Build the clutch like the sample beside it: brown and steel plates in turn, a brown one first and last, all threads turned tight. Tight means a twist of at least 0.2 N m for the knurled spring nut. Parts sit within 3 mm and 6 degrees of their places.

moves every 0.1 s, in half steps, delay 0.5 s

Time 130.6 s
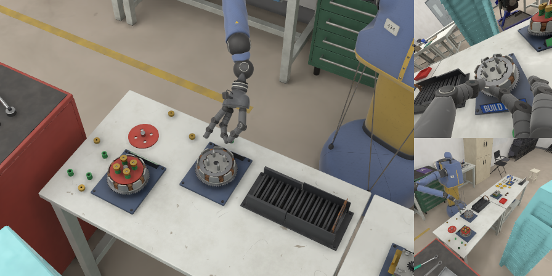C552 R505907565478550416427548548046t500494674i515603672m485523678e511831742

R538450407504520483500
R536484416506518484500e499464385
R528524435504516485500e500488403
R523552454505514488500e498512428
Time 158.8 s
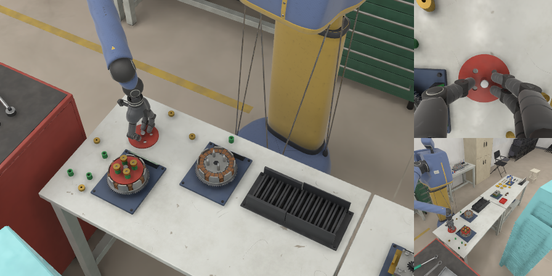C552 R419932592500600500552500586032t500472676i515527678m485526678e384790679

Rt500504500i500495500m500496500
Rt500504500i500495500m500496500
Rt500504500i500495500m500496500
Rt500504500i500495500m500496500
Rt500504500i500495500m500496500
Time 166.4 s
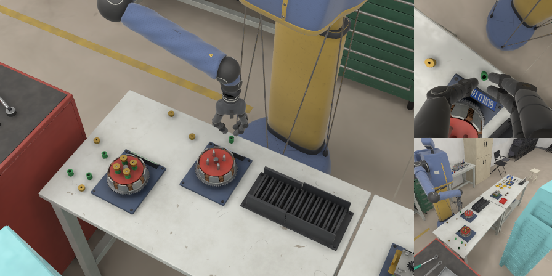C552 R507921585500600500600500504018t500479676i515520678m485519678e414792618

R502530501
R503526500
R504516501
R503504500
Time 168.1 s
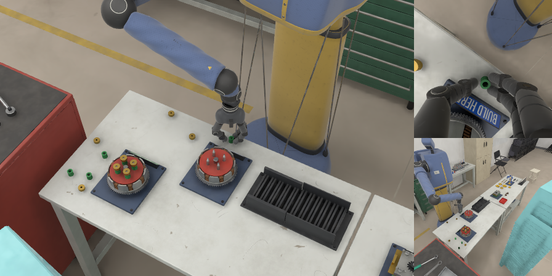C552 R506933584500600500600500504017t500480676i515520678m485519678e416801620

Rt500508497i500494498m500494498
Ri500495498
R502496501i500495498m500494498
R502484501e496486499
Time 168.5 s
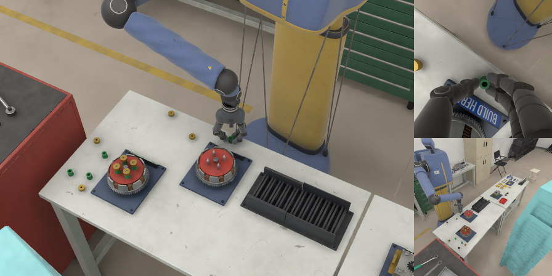C552 R506933584500600500600500504011t500482677i515516679m485516679e416801620

R501468498e494476498
R502452491e491462495
R500438482
R492422457
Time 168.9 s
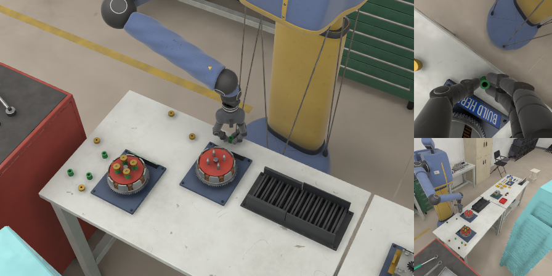C552 R506933584500600500600500504009t500484676i515515678m485516678e416801620

R484412435
R478414417
R474422406e504434483
R473430395e509438479
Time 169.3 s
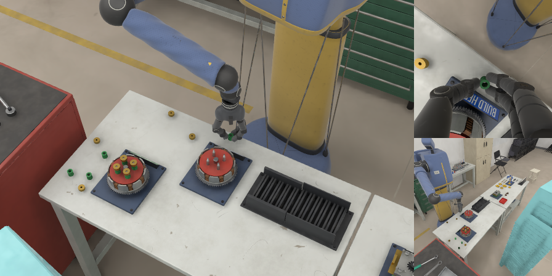C552 R506927584500600500600500504009t500484676i515515678m485516678e415796619

R473442392
R475466399
R476490410
R484516440
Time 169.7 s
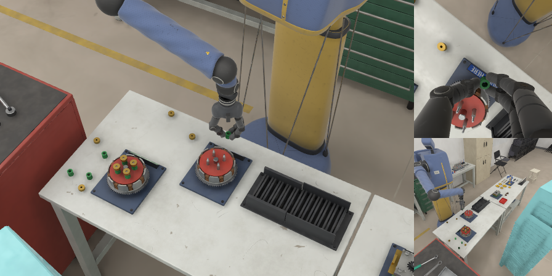C552 R503910571500600500600500504009t500484676i515515678m485516678e414783616

R494530469
R499524489
R501508498
hold
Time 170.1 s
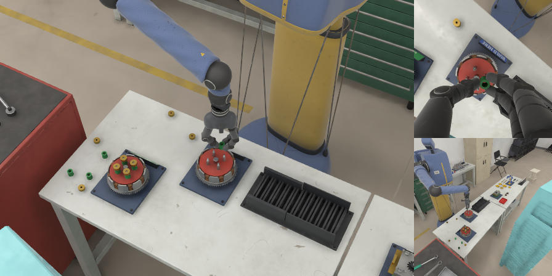C552 R496898548500600501600500504009t500484676i515515678m485516678e418773610

hold
hold
hold
R503500500
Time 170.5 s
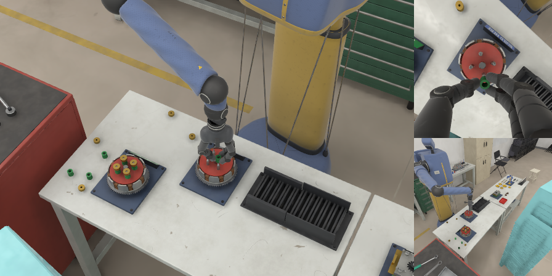C552 R493903539500600501600500504009t500484676i515515678m485516678e421776607

hold
hold
hold
R503508500500500497500
R502516501499500494500
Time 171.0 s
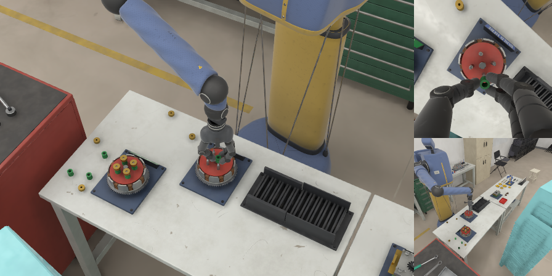C552 R494903539500600500600500504009t500484676i515515678m485516678e421776608

R502522501e494512508
R502522501e503514500
R503524500e503518500
R503526500
R504528501
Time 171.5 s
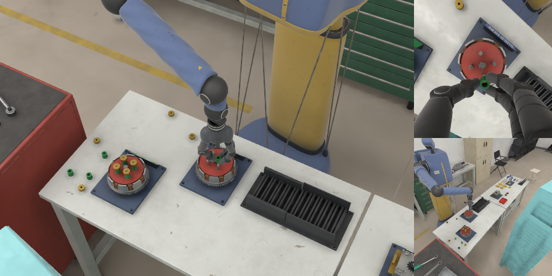C552 R494904539501600500600499505009t500484676i515515678m485516678e421777608

R503524500
R502516501
R503504500
hold
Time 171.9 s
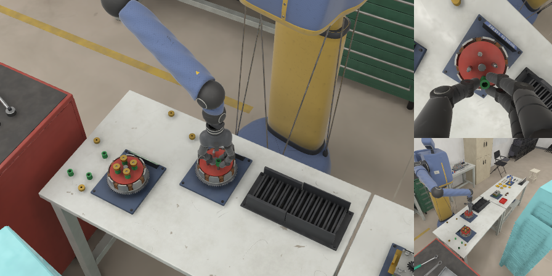C552 R494909539503600500600497504009t500484676i515515678m485516678e421780608

hold
Rt500505498i500496499m500495498
Rt500502499i500499499m500498499
Rt500499500i500501500m500501500
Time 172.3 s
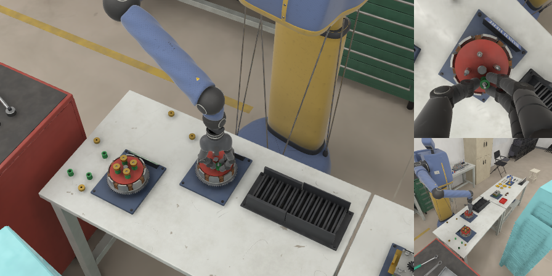C552 R494915539502600500600497504009t500484676i515515678m485516678e422784608

Rt500498500i500502500m500502500
Rt500497500i500503500m500503500
Rt500496500i500504500m500504500
Rt500495500i500505500m500505500
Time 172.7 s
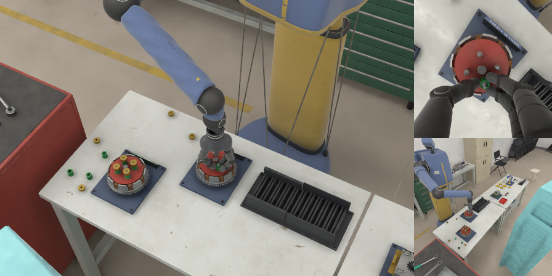C552 R494915539502600500600498504010t500483676i515516678m485516678e422784608

hold
hold
hold
R502494501
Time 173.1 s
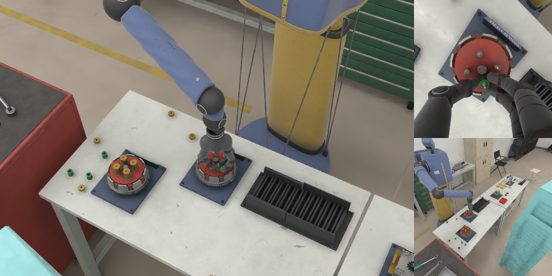C552 R494915539502600500600498504015t500480676i515518678m485518678e422784608

R502472501
R500448500
R489436504
R471438510
R438452519500498500500e458462541
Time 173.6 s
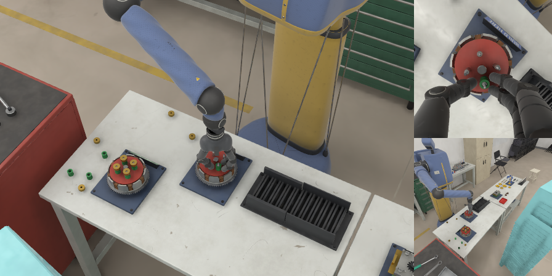C552 R494915539502600500600498504024t500476677i515522678m485523678e422784608

R406468526500494500500e445466561
R386482530500490500500e442472566
R379492533502486501500e445478569
R378498534502484501500e448486572
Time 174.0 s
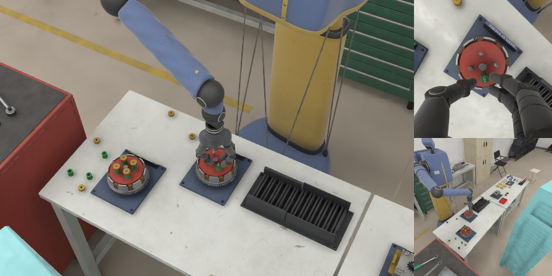C552 R492906540502600500600498504024t500476677i515522678m485523678e419778610

R378502531500482500500e452484567
R381510534499482502500
R379512533500482503500
R377510533500482503500
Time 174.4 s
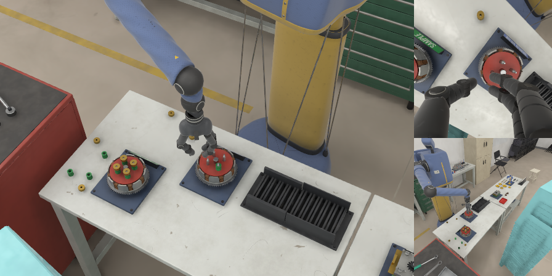C552 R473898544502600499600498509024t500476677i515523678m485523678e408770622

R379518533499482502500e470496555
R382522532499482502500
R379524533500482503500
R381530534500484503500
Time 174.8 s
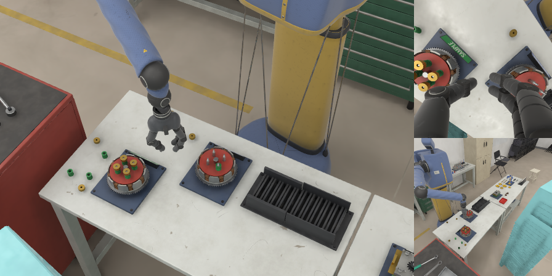C552 R446900552502600500598498522024t500476677i515523678m485523678e398766637

R384534531499486502500e486510530
R393542528499490502500e491520521
R406546526e494532513
R435546519
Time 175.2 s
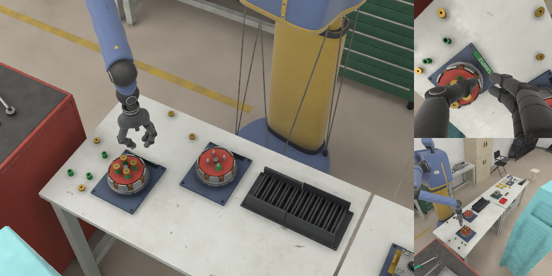C552 R419904558501600500594499535024t500476677i515523678m485523678e391765650

R465540510
R491524505
hold
hold
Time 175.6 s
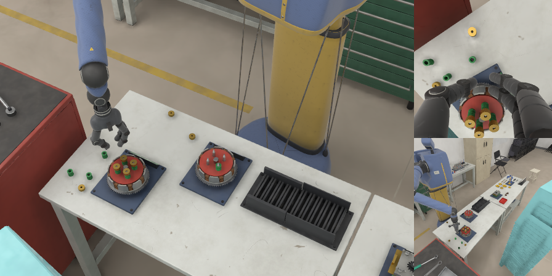C552 R394912565501600500589499545024t500476677i515523678m485523678e388767657

hold
R503498500
hold
R502508501t500496500i500504500m500504500
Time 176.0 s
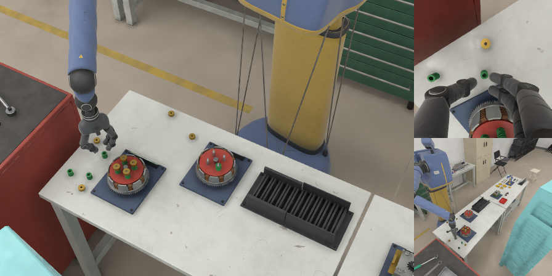C552 R383921568501600500589499545024t500476677i515523678m485523678e388773658

R502524504
R502536504500500503500
R500536503
R500530500
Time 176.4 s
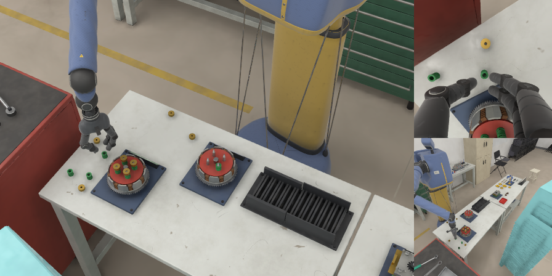C552 R383921568500600500589500545024t500476677i515523678m485523678e388773659

R503530503500500500500
R504522501
hold
R503498500
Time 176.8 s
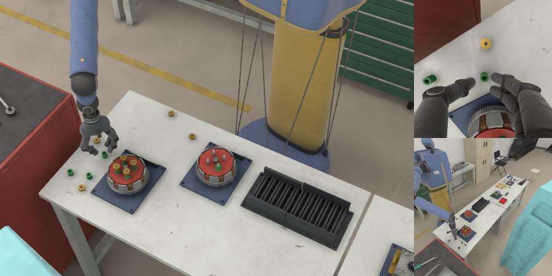C552 R383926568500600500589500545031t500472677i515526678m485526678e388776658

hold
hold
hold
R503496500
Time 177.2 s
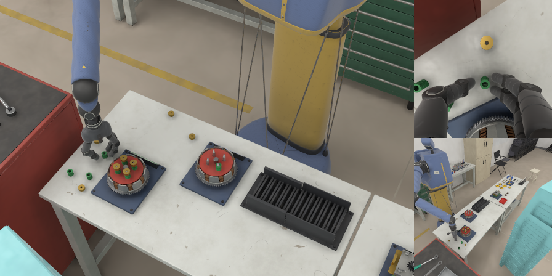C552 R383933569500600500589500545032t500472677i515526678m485527678e389781656

hold
R503494500
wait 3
Rt500505500i500495500m500495500
hold
Rt500505500i500495500m500495500
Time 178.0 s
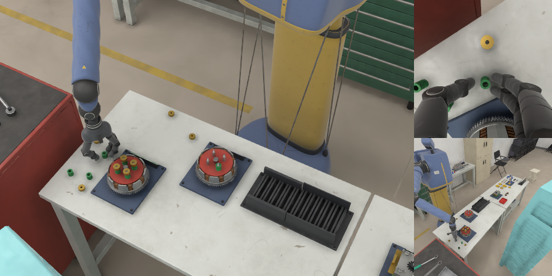C552 R383933568500600500589500545032t500472677i515526678m485527678e389781656

Rt500505500i500495500m500495500
Rt500505500i500495500m500495500
Rt500505500i500495500m500495500
Rt500505500i500495500m500495500
Rt500505500i500495500m500495500
Rt500501499i500499499m500499499
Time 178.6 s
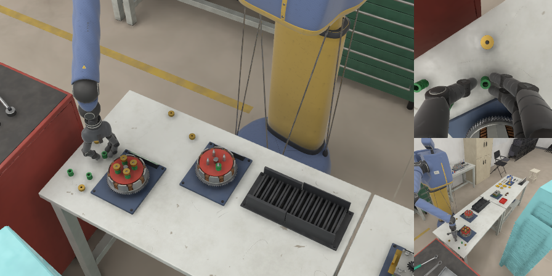C552 R383933568500600500589500545023t500477677i515522678m485522678e389781656

Rt500504498i500497498m500497498
Rt500507497i500495498m500495498
Rt500508497i500494498m500494498
R503490500
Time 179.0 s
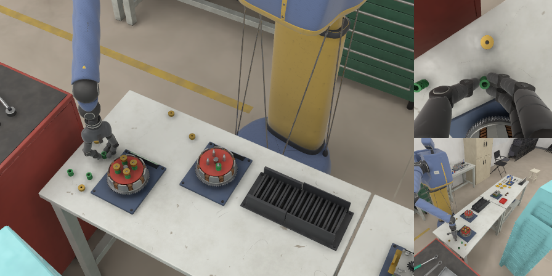C552 R383933568500600500589500545011t500482677i515516679m485517679e389781656

R503476500i500494498m500494498
R508462499e498476499
R521452499
R545446496
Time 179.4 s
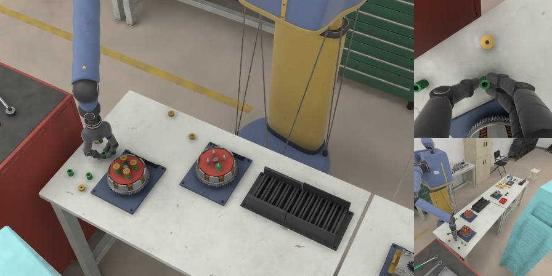C552 R383933568500600500589500545010t500483676i515516678m485516678e389781656

R573444490
R597444487
R611448485
R614456485e511484468
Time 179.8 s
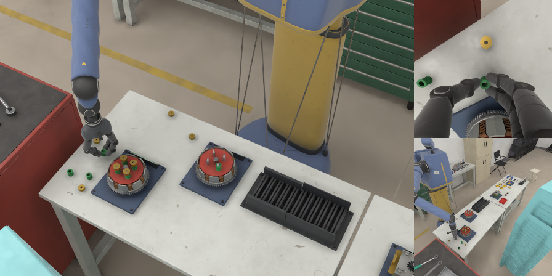C552 R384928568500600500589500545009t500484676i515515678m485516678e389778657

R618462483e515486463
R621464483e517492457
R619468485
R621468483
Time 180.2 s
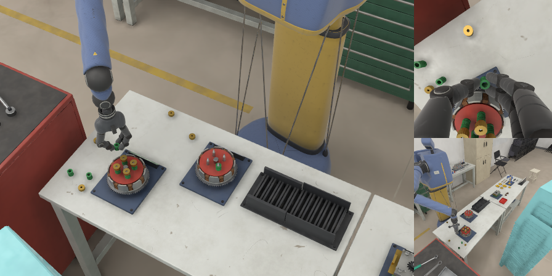C552 R401916566499600500589501545009t500484676i515515678m485516678e388771657

R621474486e526500446
R622474484e531498440
R622476484e535500436
R621480483
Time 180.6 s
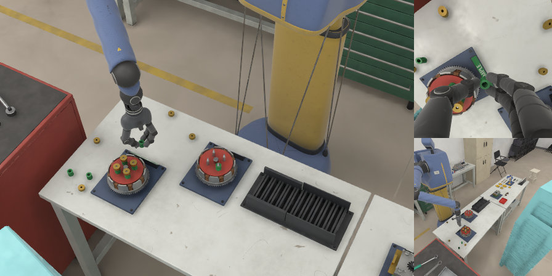C552 R426908563499600500589501545009t500484676i515515678m485516678e391767650

R623486483
R619488485
R612496487
R593504489e545514446
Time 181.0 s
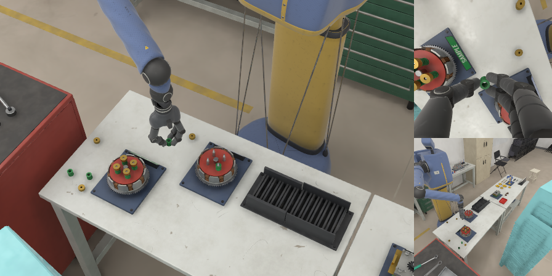C552 R452903559499600500589501545009t500484676i515515678m485516678e397766639

R566512492
R538514495
R516510500
hold
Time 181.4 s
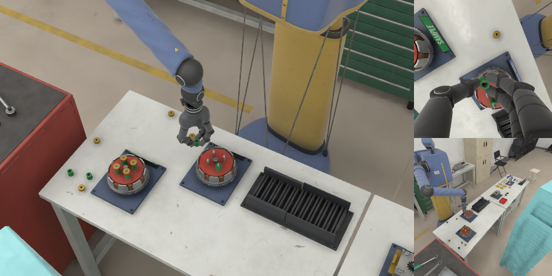C552 R477901556499600500589500545009t500484676i515515678m485516678e406767624

hold
hold
R504506498501500498500
R504516495503500497500
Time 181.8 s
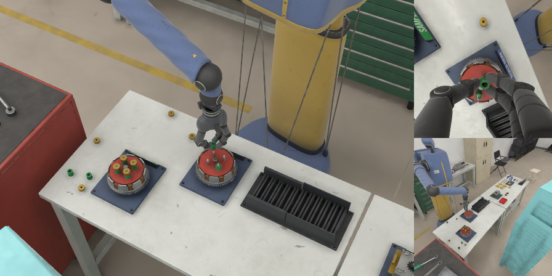C552 R490903554500600500589500545009t500484676i515515678m485516678e414771615

R503522497
R503522500
R503524503500500500500
R503528503
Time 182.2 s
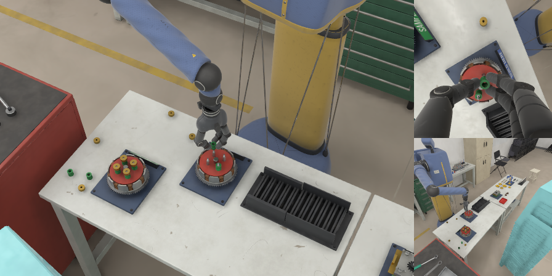C552 R490903554500600500589500545009t500484676i515515678m485516678e414771615

R504528501
R503524500
R503514500
hold
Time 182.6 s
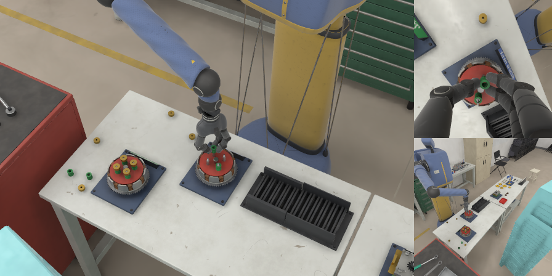C552 R490908554501600501589498545009t500484676i515515678m485516678e414774615

hold
Rt500505498i500496498m500495498
Rt500502499i500499499m500498499
Rt500499500i500501500m500501500
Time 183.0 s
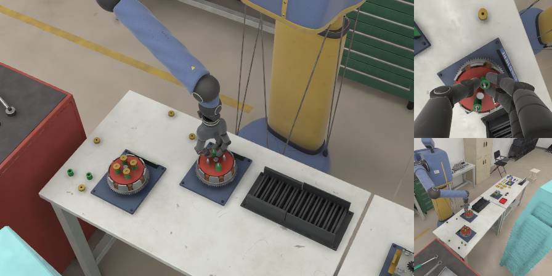C552 R490915554502600502589498545009t500484676i515515678m485516678e415779615

Rt500498500i500502500m500502500
Rt500497500i500503500m500503500
Rt500496500i500504500m500504500
Rt500495500i500505500m500505500
hold
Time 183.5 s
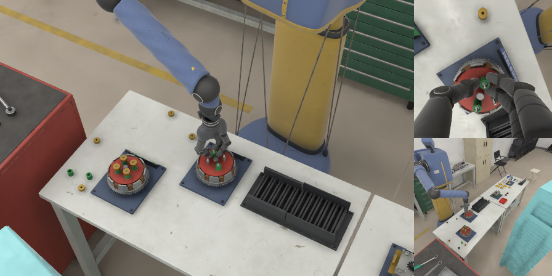C552 R490915554502600501589498545010t500483676i515516678m485516678e415779615

Rm500502500
hold
R502494501
R503474500
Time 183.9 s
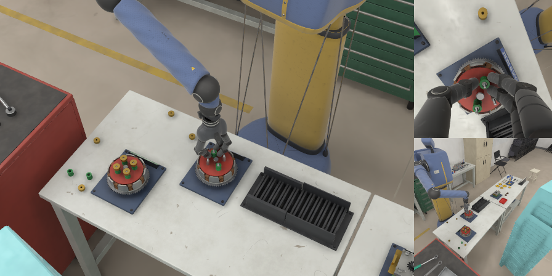C552 R490915554502600501589498545016t500480676i515519678m485519678e415779615

R500450500e493464502
R488442498
R473446495
R441456496502496501500
R413464493500490500500
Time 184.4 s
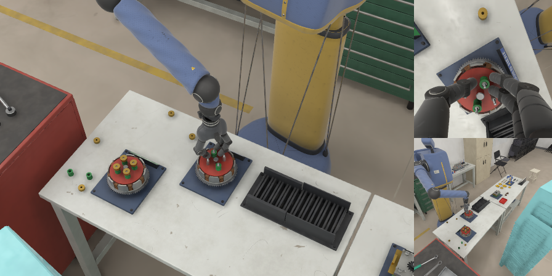C552 R490914554502600501589498545024t500476676i515523678m485522678e415779615

R393474492501480498500
R381478490500468500500e463462547
R380482489500456500500e467458543
R377484489499448502500e475462539
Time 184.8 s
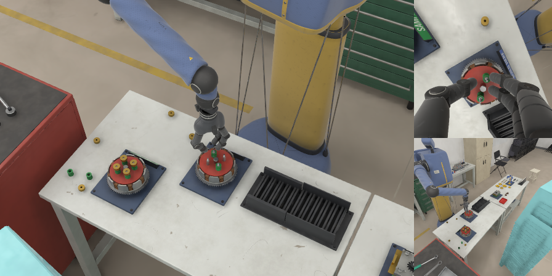C552 R487904553501600501589498545024t500476676i515523678m485522678e412771617

R378490490499446502500e478470533
R378492490499448502500e482472532
R378494487497448500500e486474523
R377504492499446502500
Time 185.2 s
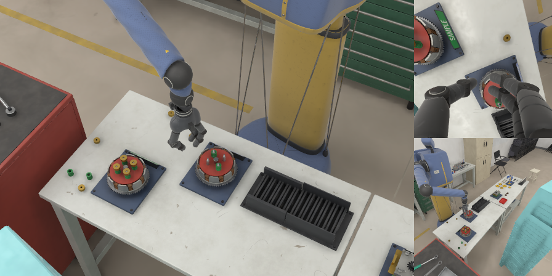C552 R464898552502600502582498558024t500476676i515523678m485522678e404763627

R377502489499446502500
R380514491499446502500
R378514490497446500500e493524512
R381520490496448502500e491550511
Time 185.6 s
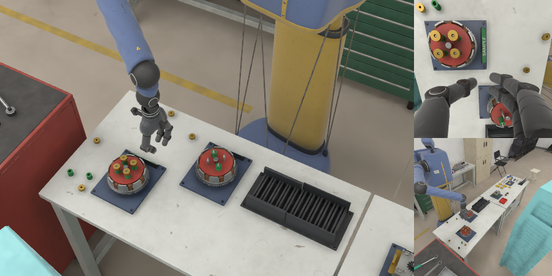C552 R437896549501600501554498584024t500476676i515523678m485522678e399755634

R383534491497456503500e496562502
R390544489497466503500e504566485
R411566494499478502500e511584478
R430566494499490502500e519576474
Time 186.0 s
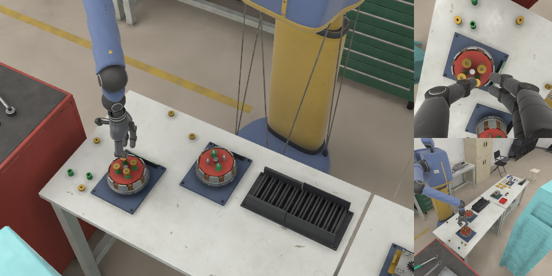C552 R409898547501600501516498599024t500476676i515523678m485522678e398752637

R460568498e521570471
R486552498e518554478
R500528500
hold
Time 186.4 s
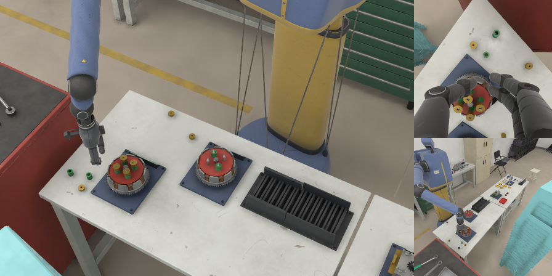C552 R383906544501600501483500599024t500476676i515523678m485522678e397763638

hold
hold
hold
R506518499t500496500i500504500m500504500
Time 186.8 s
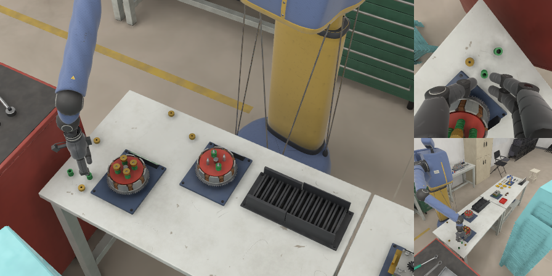C552 R372919544501600501478500598024t500476676i515523678m485522678e400775634

R507536501500498503500
R507540501
R504532498499500502500
R504532501
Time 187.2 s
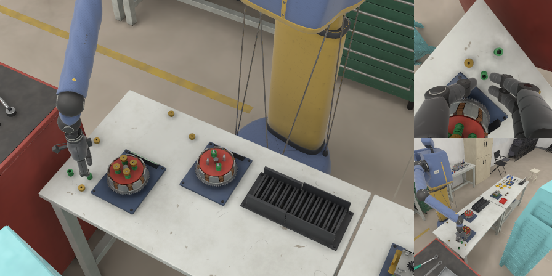C552 R372921544500600500478500598024t500476676i515523678m485522678e400776634

R503526503
R502514501
hold
hold
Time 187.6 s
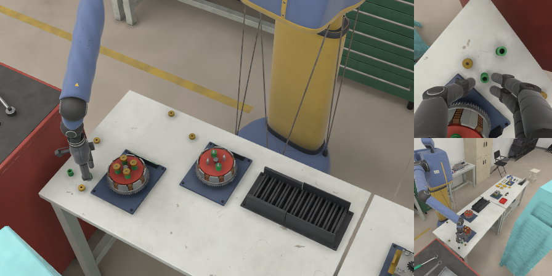C552 R373927543499600500478500597031t500473676i515526678m485526678e402781632

hold
hold
Rt500504500i500496500m500496500
Rt500505500i500495500m500495500
